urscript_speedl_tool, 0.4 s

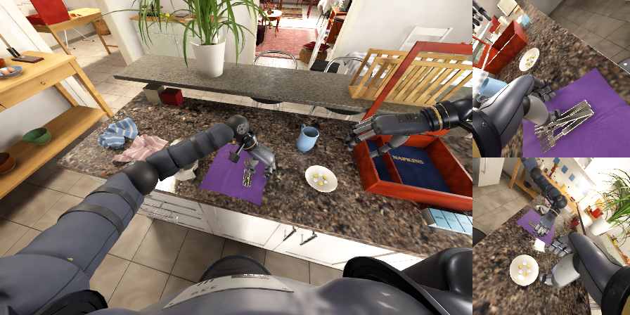R 371 351 306, -19 98 5, -94 -20 26, 55, tips 15 11 124, 21 82 125, 4 82 125, -13 82 122, -28 84 109. L 93 525 340, -3 100 1, -96 -4 26, 29, tips 15 -25 125, 21 -68 126, 4 -69 125, -12 -69 122, -28 -70 110. Base. Head -6 52. Camera 544, 0 78 62, 100 0 0

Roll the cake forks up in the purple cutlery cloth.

speedl(in_tool([0.000, 0.000, 0.000, 0.00, 0.00, 0.00]), a=5) # right
rq_move(108) # right
set_thumb([0.000, 0.000, 0.000]) # right
set_index([0.000, 0.000, 0.000]) # right
set_middle([0.000, 0.000, 0.000]) # right
set_ring([0.000, 0.000, 0.000]) # right
set_little([0.000, 0.000, 0.000]) # right
speedl(in_tool([0.001, -0.011, -0.002, 0.00, 0.00, 0.00]), a=5) # left
rq_move(179) # left
set_thumb([0.000, 0.000, 0.000]) # left
set_index([0.000, 0.000, 0.000]) # left
set_middle([0.000, 0.000, 0.000]) # left
set_ring([0.000, 0.000, 0.000]) # left
set_little([0.000, 0.000, 0.000]) # left
set_base([0.000, 0.000, 0.000])
set_head([0.00, 0.00])
